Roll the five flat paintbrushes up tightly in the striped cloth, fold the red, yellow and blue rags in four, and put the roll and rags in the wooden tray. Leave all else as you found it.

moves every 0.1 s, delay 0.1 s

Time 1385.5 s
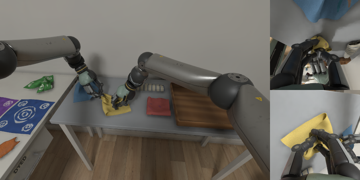C541 R477631372450587503414450506000t500497645i523499644m500513649r477495644e567558316 L454622383546586480553492585000t500505645i523501644m500489650r477502644e418536319

R504489498
R506487498
R508487498
R509487498
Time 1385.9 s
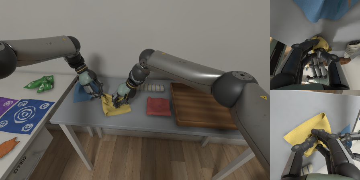C541 R478628371450586504414450506000t500497645i523499644m500513649r477495644e569556316 L454622383546586480553492585000t500505645i523501644m500489650r477502644e418536319

R509487498
R508488498
R507490498
R506492498
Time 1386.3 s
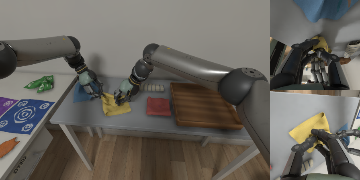C541 R482622371450586504414450506000t500497645i523499644m500513649r477495644e572554316 L454622383546586480553492585000t500505645i523501644m500489650r477502644e418536319

R504494498
hold
hold
hold
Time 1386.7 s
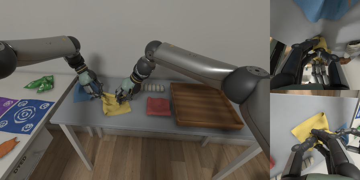C541 R483620371450587503414450507000t500497645i523499644m500513649r477495644e573553316 L454622383546586480553492585000t500505645i523501644m500489650r477502644e418536319

R502496499500502500500 L501496498500499500500
R504493500499504500500 L502492497501497500500
R507486500497506500500 L503486495502494500500
R509481501495509500500 L503480494502491500500
R511476501494511501500 L504475493502489500500
